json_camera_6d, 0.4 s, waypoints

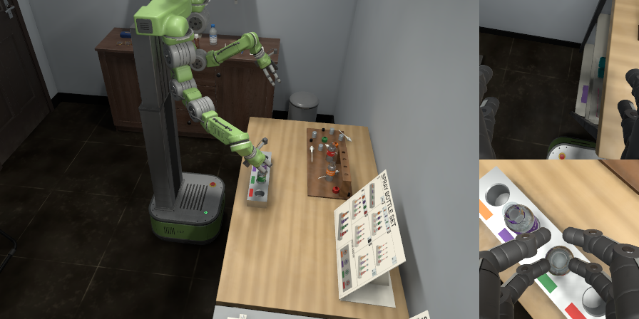R 105 30 1716, 42 38 82, 65 50 -56, 10, tips 18 -15 145, 18 11 144, -18 17 146, -18 -17 145. L 196 -465 2177, 57 61 55, 3 65 -76, 126, tips 18 74 147, 18 -74 147, -18 -74 147, -18 74 147. Base. Camera 1254, 2 -76 -65
{"right": {"position": [0.105, 0.030, 1.716], "rotation": [0.632, -0.774, 0.039, 0.653, 0.505, -0.564], "gripper": 0.010, "thumb": [0.018, -0.015, 0.145], "index": [0.018, 0.011, 0.144], "middle": [-0.018, 0.017, 0.146], "ring": [-0.018, -0.017, 0.145]}, "left": {"position": [0.196, -0.465, 2.177], "rotation": [0.821, -0.448, -0.353, 0.028, 0.650, -0.759], "gripper": 0.126, "thumb": [0.018, 0.074, 0.147], "index": [0.018, -0.074, 0.147], "middle": [-0.018, -0.074, 0.147], "ring": [-0.018, 0.074, 0.147]}, "base": [0.000, 0.000, 0.000]}

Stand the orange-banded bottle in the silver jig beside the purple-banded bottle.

{"right": {"position": [0.105, 0.029, 1.716], "rotation": [0.632, -0.774, 0.039, 0.653, 0.504, -0.565], "gripper": 0.036, "thumb": [0.018, -0.026, 0.146], "index": [0.018, 0.026, 0.147], "middle": [-0.018, 0.025, 0.146], "ring": [-0.018, -0.025, 0.147]}, "left": {"position": [0.196, -0.465, 2.177], "rotation": [0.821, -0.449, -0.353, 0.028, 0.649, -0.760], "gripper": 0.126, "thumb": [0.018, 0.074, 0.147], "index": [0.018, -0.074, 0.147], "middle": [-0.018, -0.074, 0.147], "ring": [-0.018, 0.074, 0.147]}, "base": [0.000, 0.000, 0.000]}
